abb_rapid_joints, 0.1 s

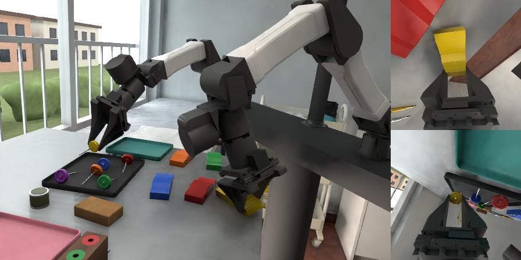R joints 24 73 37 17 81 -27, 691 -8 827, 66 46 -60, -71 65 -28, 29. L joints -2 51 73 76 106 97, 442 321 800, -34 27 -90, -94 -15 31, 40. Camera 778 764 1090, -41 -87 -27, -91 41 8
T_ROB_R: MoveAbsJ [24.3,73.4,37.0,16.7,81.3,-27.0], vmax, fine, tool0;
T_ROB_R: g_MoveTo 29.0;
T_ROB_L: MoveAbsJ [-2.3,51.4,72.8,75.7,106.4,96.8], vmax, fine, tool0;
T_ROB_L: g_MoveTo 39.9;

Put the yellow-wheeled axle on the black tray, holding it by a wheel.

T_ROB_R: MoveAbsJ [24.5,75.9,36.4,16.3,80.9,-27.8], vmax, fine, tool0;
T_ROB_R: g_MoveTo 25.8;
T_ROB_L: g_MoveTo 29.9;
